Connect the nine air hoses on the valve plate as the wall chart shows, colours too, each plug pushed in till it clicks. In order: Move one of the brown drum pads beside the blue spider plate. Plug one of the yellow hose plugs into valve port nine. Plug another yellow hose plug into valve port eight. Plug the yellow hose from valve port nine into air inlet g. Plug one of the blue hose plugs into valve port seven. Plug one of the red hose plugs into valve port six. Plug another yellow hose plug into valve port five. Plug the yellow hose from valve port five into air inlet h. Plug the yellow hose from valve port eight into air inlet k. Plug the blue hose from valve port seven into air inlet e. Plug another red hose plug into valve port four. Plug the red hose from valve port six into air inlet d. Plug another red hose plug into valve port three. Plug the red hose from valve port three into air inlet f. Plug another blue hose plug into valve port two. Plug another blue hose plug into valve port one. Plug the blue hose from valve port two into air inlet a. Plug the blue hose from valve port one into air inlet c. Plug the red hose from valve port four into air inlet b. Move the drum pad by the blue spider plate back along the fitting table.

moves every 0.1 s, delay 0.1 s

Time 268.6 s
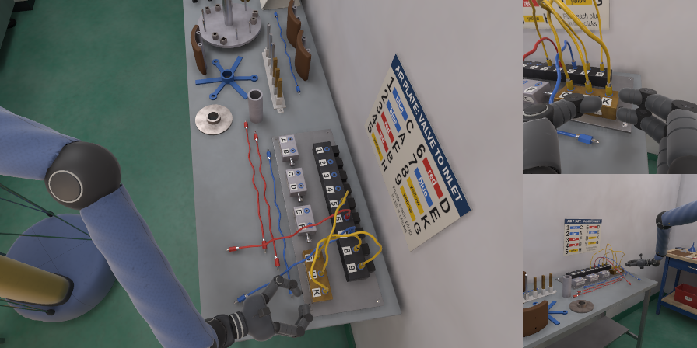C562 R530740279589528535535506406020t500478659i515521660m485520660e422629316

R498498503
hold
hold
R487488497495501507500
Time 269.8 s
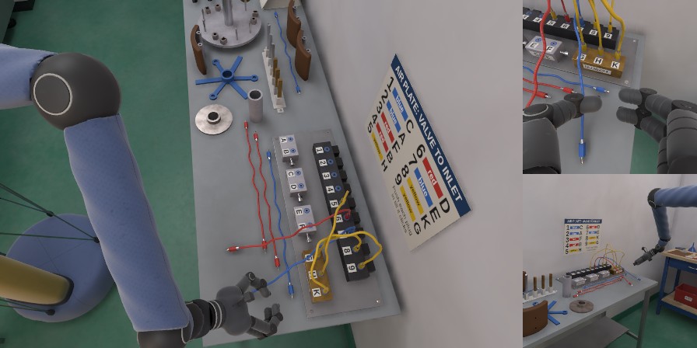C562 R506734277566572523536498407020t500478659i515521660m485520660e432595335

R459501502491495522500
R459505501491496522500
R460508502492496521500
R466516501492496521500
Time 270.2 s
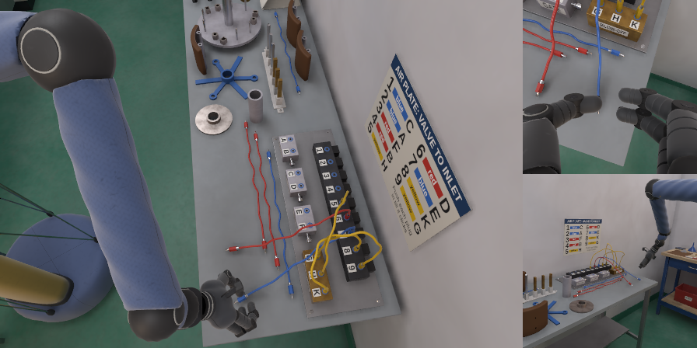C562 R489736278540590516542497409020t500478659i515521660m485520660e432583342

R475522500492496520500
R486527500493498515500
R496527500496499509500
R499516500498499505500
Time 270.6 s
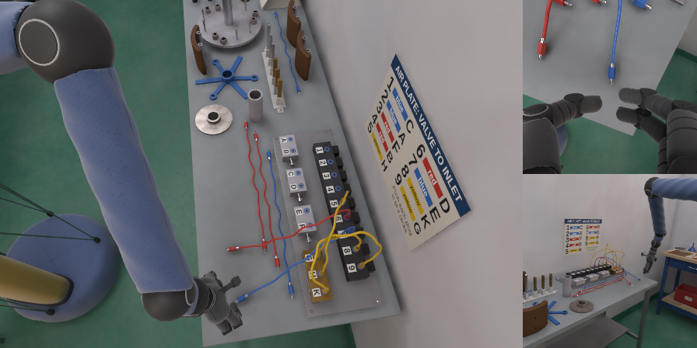C562 R477746278515599508547500412020t500478659i515521660m485520660e432583343

hold
hold
hold
hold
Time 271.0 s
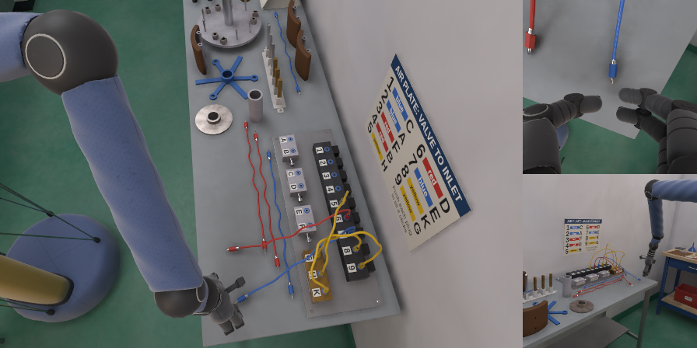C562 R477750278510599506548500412020t500478659i515521660m485520660e432585342

hold
R500500499
R500501498
hold
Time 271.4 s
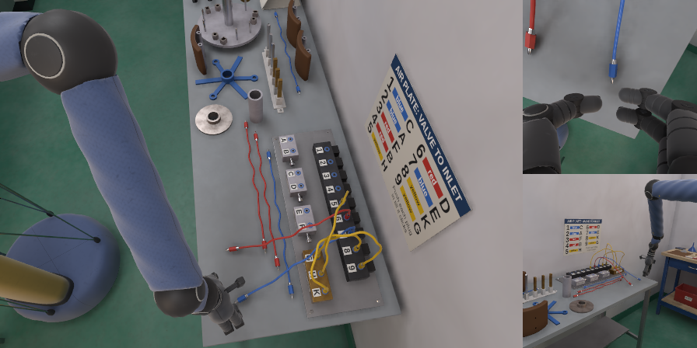C562 R477750277510599506548500412020t500478659i515521660m485520660e432586341

hold
hold
R510503506500500498500
R521509511501501497500
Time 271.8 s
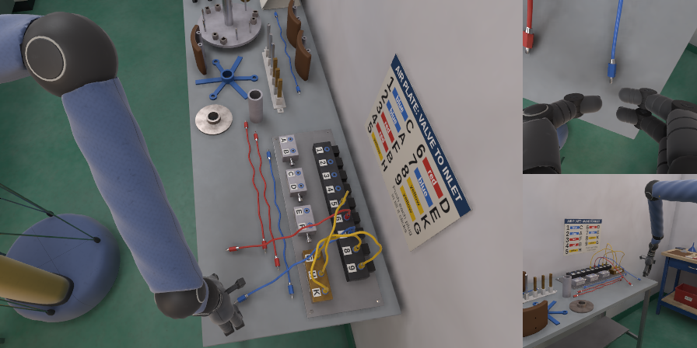C562 R478751277511599506548500412020t500478659i515521660m485520660e432586341

R525512514502501497500
R523512513501500497500
R516510509500500498500
R509508506
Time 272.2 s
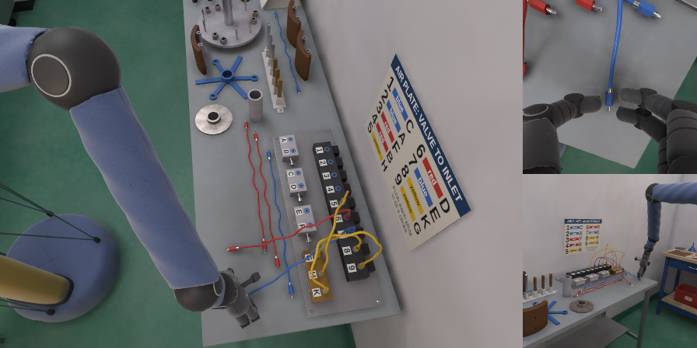C562 R489757283514599508547500412020t500478659i515521660m485520660e432590339

R504508504
R502508502
R500507501
R499506501
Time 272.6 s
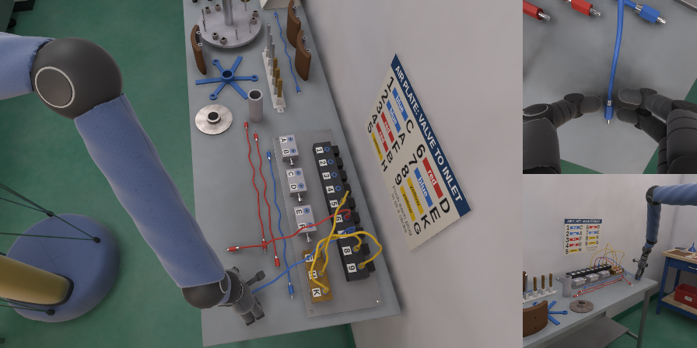C562 R491761284515599508547500412020t500478659i515521660m485520660e432593338

hold
hold
hold
hold
hold
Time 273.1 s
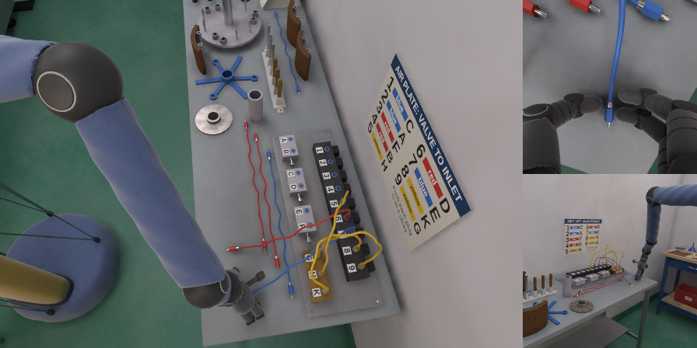C562 R491762284515599508547500412020t500478659i515521660m485520660e432594337

R498498500
hold
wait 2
R500497501t500505500i500495500m500496500
R501496501
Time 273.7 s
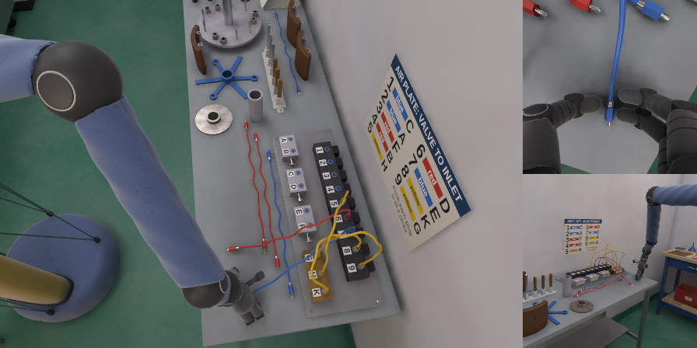C562 R491762284515599508547500412020t500478659i515521660m485520660e432594337

Ri500495500m500495500
R499499500t500503500i500495500m500495500
Rt500503500i500495500m500496500
Rt500503500i500495500m500495500
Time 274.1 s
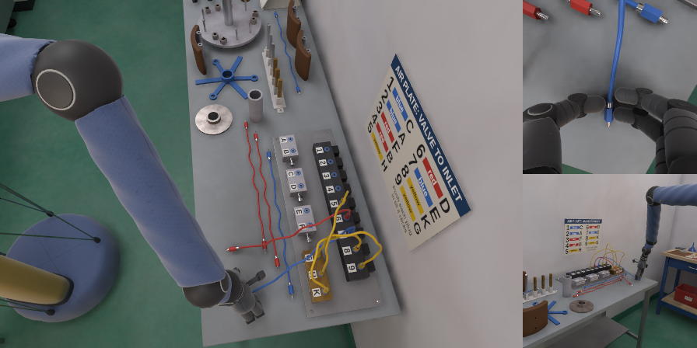C562 R491761284515599508547500412010t500483659i515515660m485515660e432594337

Rt500499500i500495500m500500501
Ri500495500m500501500
Rt500501499i500499500m500498499
Rt500505498i500499499m500496498
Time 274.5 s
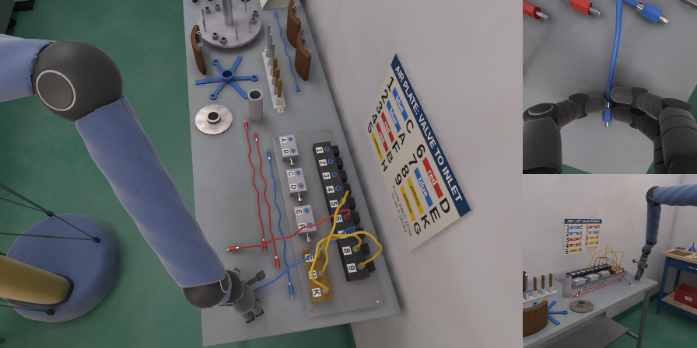C562 R491762284515599508547500412006t500483659i515509660m485514660e432594337

hold
R499498500
R499495500t500504498i500498499m500496499
R499492500
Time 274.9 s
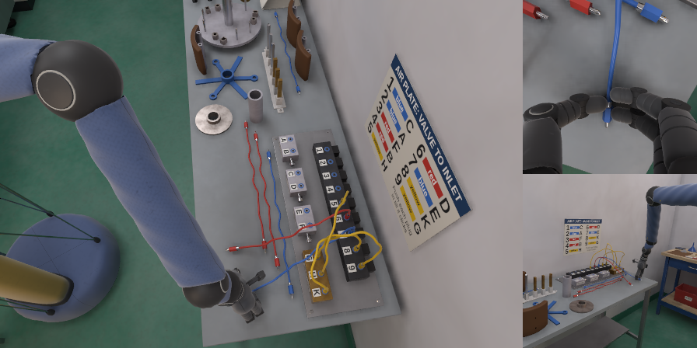C562 R491762284515599508547500412004t500485659i515509660m485513660e432594337

R499489500t500505498
R498486500i500498499
R498482500m500495498
R499480500
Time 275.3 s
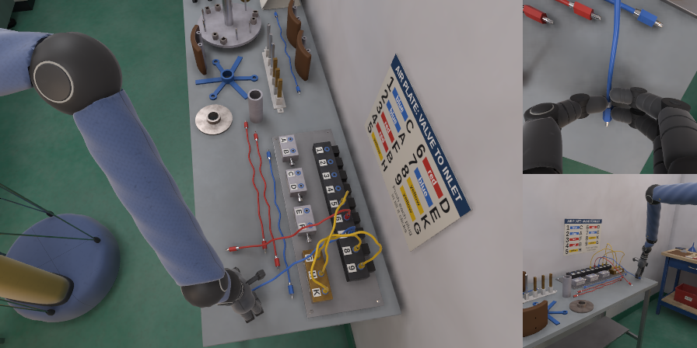C562 R491758284515599508547500412003t500485659i515509660m485513660e432591339

R499487500
R499495500
hold
hold
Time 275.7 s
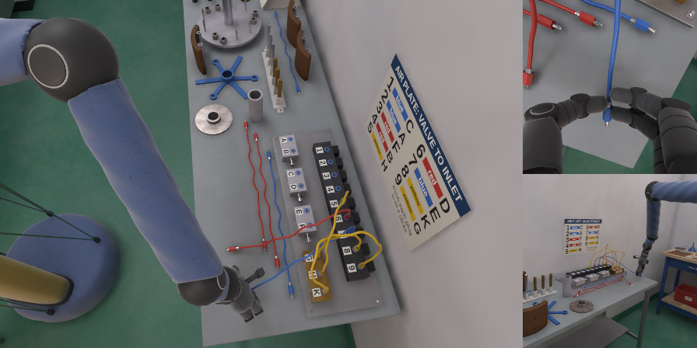C562 R491752284515599508547500412003t500485659i515509660m485512660e432588341

hold
R499483502501502497500
R499466503501503494500
R499457506500504492500e499471513
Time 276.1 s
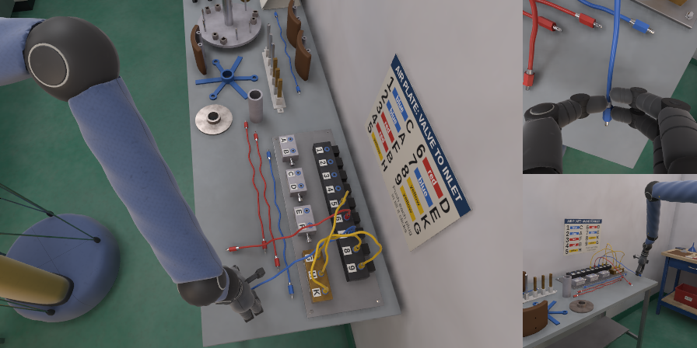C562 R491750285517598508546499411003t500485659i515509660m485512660e432586342

R499457509500505491500t500506497i500497499m500495498e497466513
R502460517500506489500t500505497e496466515
R505466524500507486500
R506475530500508484500
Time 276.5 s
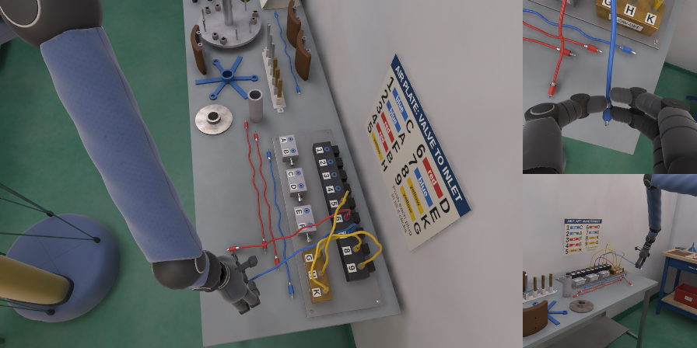C562 R492732289531595506539493408002t500485660i515508660m485512660e431568350

R507482534500508484500t500506496
R507487536500508483500t500507496i500496498m500494498
R507491537500508483500t500505497i500498499m500495499
R507494538500507483500t500506496i500497498m500494498
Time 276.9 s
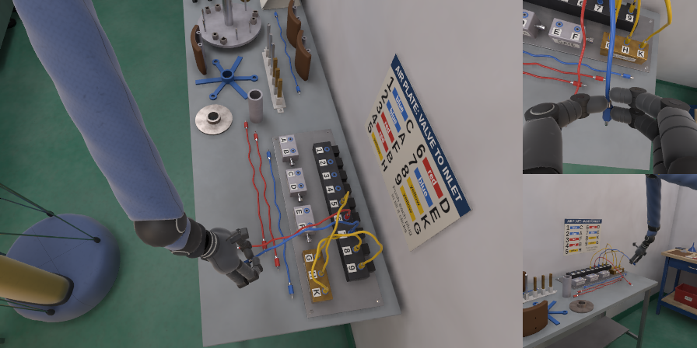C562 R497723303554584501524485404002t500485660i515508660m485512660e428555356

R508496539500506482500t500508495i500496498
R508497538501506482500t500509495i500495498m500493497
R508499538501506482500t500510494i500495497m500492496
R508501537501506482500i500494497m500491496
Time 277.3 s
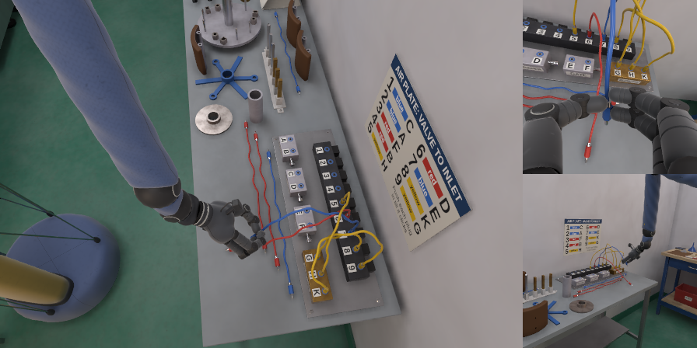C562 R501721320574567495510482402002t500485660i515507659m485512660e428552356

R508502539502506482500t500511493
R509503538502505481500
R509506537502505481500m500491496
R512509534503505481500
